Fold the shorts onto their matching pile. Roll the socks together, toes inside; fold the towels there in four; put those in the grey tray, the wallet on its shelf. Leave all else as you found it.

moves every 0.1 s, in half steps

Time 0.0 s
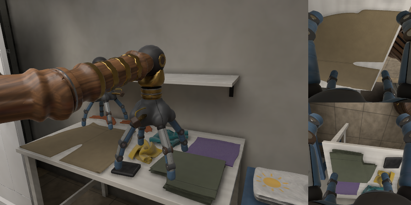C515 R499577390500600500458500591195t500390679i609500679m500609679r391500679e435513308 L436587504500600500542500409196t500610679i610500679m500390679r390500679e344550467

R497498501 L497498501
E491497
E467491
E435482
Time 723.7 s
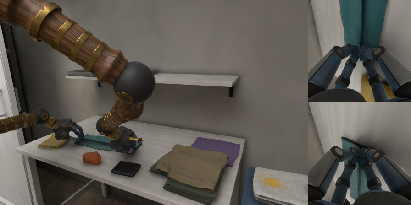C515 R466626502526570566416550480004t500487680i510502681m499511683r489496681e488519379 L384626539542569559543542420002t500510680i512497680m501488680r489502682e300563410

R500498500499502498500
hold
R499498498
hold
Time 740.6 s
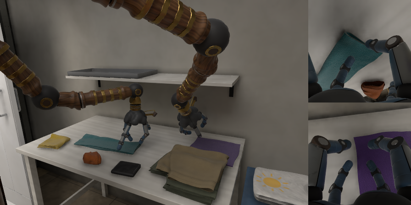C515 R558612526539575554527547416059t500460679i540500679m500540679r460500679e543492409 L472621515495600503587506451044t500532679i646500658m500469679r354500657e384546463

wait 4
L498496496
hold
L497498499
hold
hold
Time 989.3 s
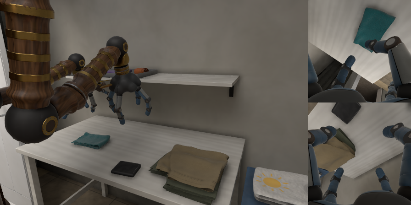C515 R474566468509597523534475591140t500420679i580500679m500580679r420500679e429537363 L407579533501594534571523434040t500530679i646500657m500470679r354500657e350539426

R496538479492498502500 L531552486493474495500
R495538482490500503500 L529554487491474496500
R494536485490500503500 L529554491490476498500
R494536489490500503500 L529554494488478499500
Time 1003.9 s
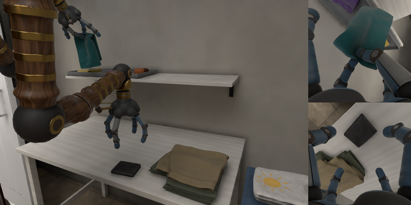C515 R468593461500600500534500594140t500420679i580500679m500580679r420500679e433538364 L398476569528575560468566432005t500502677i616500677m493477678r385500677e338511489

L526470550502506499500
L527480551502506499500
L529488552502506499500
L529492555502504499500
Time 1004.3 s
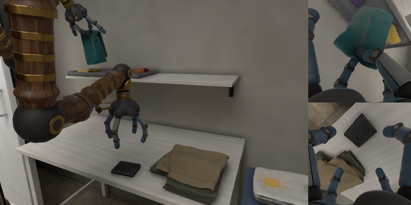C515 R468593461500600500534500594140t500420679i580500679m500580679r420500679e433538364 L403472580531575559466566433005t500502677i616500677m493478678r385500677e340503496

L530496554500502500500e508470528
L530500554
L530500554
L530500554501500502500
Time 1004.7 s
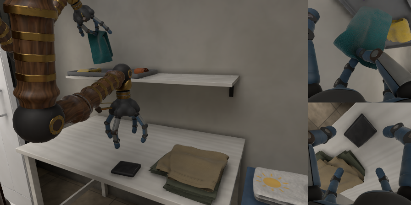C515 R468593461500600500534500594140t500420679i580500679m500580679r420500679e433538364 L410472595532576557465565433005t500502677i616500677m493478678r385500677e343496503

L532502553
L532502553500500500500
L530502554
L530502554500500500500
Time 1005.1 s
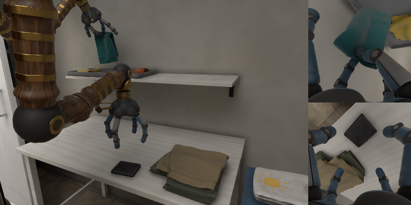C515 R468593461500600500534500594140t500420679i580500679m500580679r420500679e433538364 L417473608531577556464564432005t500502677i616500677m493478678r385500677e348489508

L531504551
L531506551501498502500
L531508551499498503500
L528508546e522458520
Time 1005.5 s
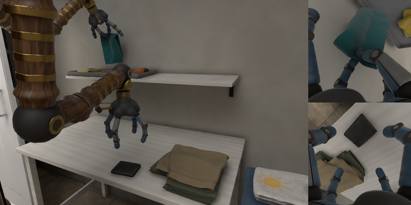C515 R468593461500600500534500594140t500420679i580500679m500580679r420500679e433538364 L423474619530578555464562431005t500502677i616500677m493478678r385500677e354479513

L525508539500500500500
L517506527
L511502517
L505500506
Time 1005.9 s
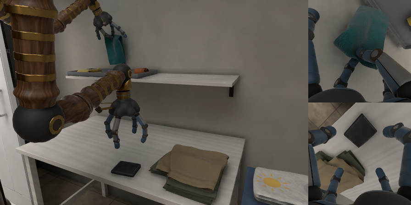C515 R468593461500600500534500594140t500420679i580500679m500580679r420500679e432538364 L428476628530579554463561430005t500502677i616500677m493478678r385500677e357473515

hold
hold
hold
hold
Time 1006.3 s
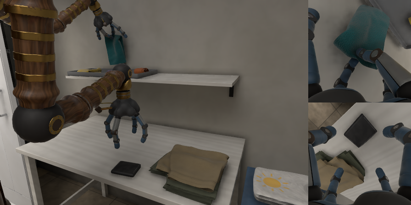C515 R468593461500600500534500594140t500420679i580500679m500580679r420500679e432538364 L428476629530579554463562430005t500502677i616500677m493478678r385500677e357474515

hold
hold
hold
hold
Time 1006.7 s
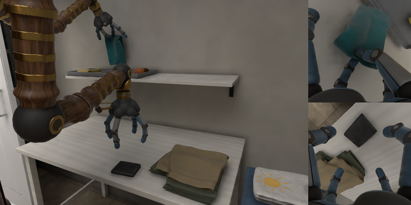C515 R468593461500600500534500594140t500420679i580500679m500580679r420500679e432538364 L428477629530579554463562430005t500502677i616500677m493478678r385500677e357474515

hold
L501496497
L501500502
L498506505501502502500
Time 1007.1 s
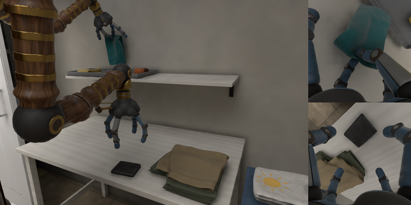C515 R468593461500600500534500594140t500420679i580500679m500580679r420500679e432538364 L428477629530579554463562431005t500502677i616500677m493478678r385500677e357473515

L497512511
L497516515500504500500
L498518513500504500500
L495520512
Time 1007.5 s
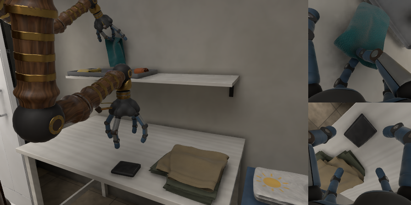C515 R468593461500600500534500594140t500420679i580500679m500580679r420500679e432538364 L427481633530579553461561431005t500502677i616500677m493478678r385500677e357473516

L496522509501504502500
L497522506
L495524503502504499500
L496524500502506499500
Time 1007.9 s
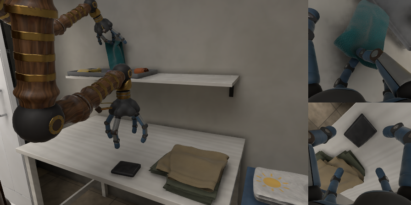C515 R468593461500600500534500594140t500420679i580500679m500580679r420500679e432538364 L426486635531579553459562433005t500502677i616500677m492478678r385500677e356474515

L493518490
L491512478500502500500
L490510472500502500500
L491508471500504500500
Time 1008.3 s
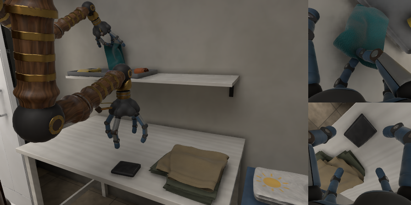C515 R468593461500600500534500594140t500420679i580500679m500580679r420500679e432538364 L424490632533579552458562434004t500502677i616500677m492478678r385500677e354479513

L492508472
L491510473498502501500
L489512474498504501500
L492512475498504501500
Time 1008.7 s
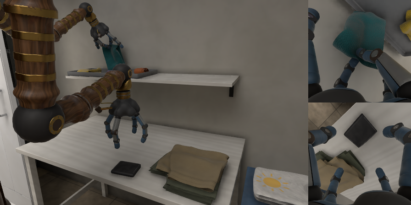C515 R468593461500600500534500594140t500420679i580500679m500580679r420500679e433538364 L422493627534579551456561434004t500502677i616500677m492478678r385500677e351484510

L492512475
L491514473498504501500
L492514475
L492514475496504502500
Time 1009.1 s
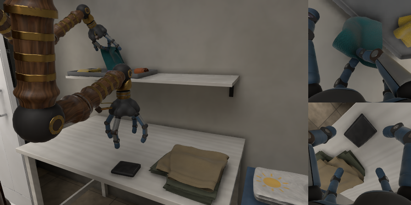C515 R468593461500600500534500594140t500420679i580500679m500580679r420500679e433538364 L420497622535580550454561435004t500502677i616500677m492478678r385500677e349489507

L492514477497504504500
L492514477499504503500e488508495
L494518476498504501500
L491518478496504502500
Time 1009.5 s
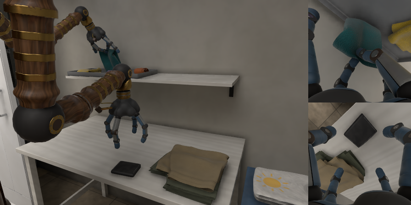C515 R468593461500600500534500594140t500420679i580500679m500580679r420500679e433538364 L418501618535581547451559435004t500502677i616500677m492478678r385500677e346493505

L492516477496504502500
L492516477498504501500
L493518479498504501500
L492518480496504502500
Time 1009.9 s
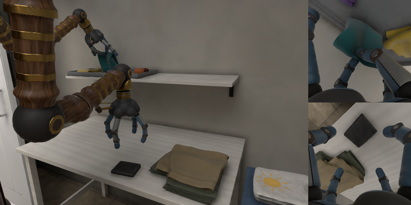C515 R468593461500600500534500594140t500420679i580500679m500580679r420500679e433538364 L416505613535582545449557436004t500502677i616500677m492478678r385500677e344497502

L493520479497504504500
L493520479497506504500
L493518479
L494518480498504501500
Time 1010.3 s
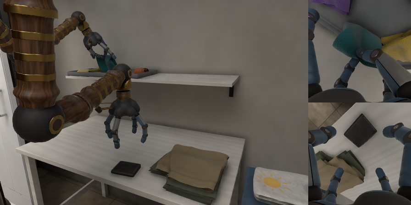C515 R468593461500600500534500594140t500420679i580500679m500580679r420500679e433538364 L414510610535583542446555436004t500502677i616500677m492478677r385500677e343500500

L494520480496504502500
L493518481496504505500
L492518480496506505500
L493520479
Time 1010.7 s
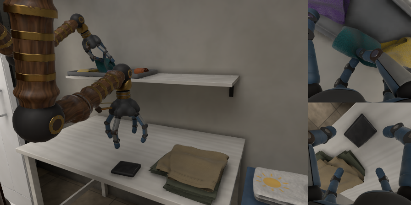C515 R468593461500600500534500594140t500420679i580500679m500580679r420500679e433538364 L413514606535585539443553437004t500502677i616500677m492478677r385500677e342502497

L494520480496504502500
L494518480496506505500
L493518481496506505500
L495520482496504505500
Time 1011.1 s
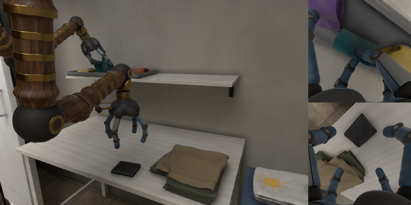C515 R468593461500600500534500594140t500420679i580500679m500580679r420500679e433538364 L411520602534587535439549438004t500502677i616500677m492479677r385500677e341504495

L496518484496504505500
L496516484496504505500
L495512487
L497506490499502503500
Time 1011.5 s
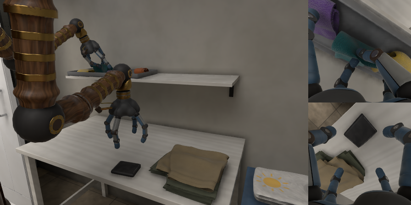C515 R468593461500600500534500594140t500420679i580500679m500580679r420500679e433538364 L410524599533589532436546438004t500502677i616500677m492479677r385500677e340506494

hold
hold
L503498496
hold
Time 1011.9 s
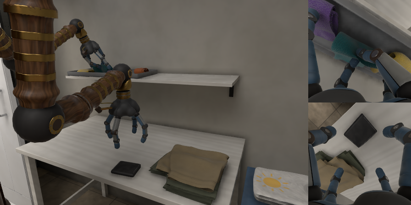C515 R468593461500600500534500594140t500420679i580500679m500580679r420500679e433538364 L410525599532589532436545438004t500502677i616500677m492479677r385500677e340506494

hold
L503496496
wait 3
L497502490498500501500
L496504484496500502500
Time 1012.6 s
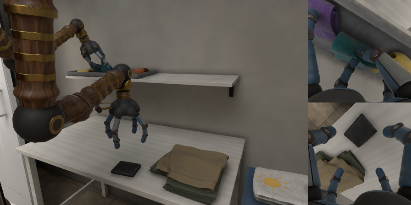C515 R468593461500600500534500594140t500420679i580500679m500580679r420500679e433538364 L410525599532589531436545438004t500502677i616500677m492479677r385500677e340506494

L495506482
L494504485497498504500
L496502488
hold
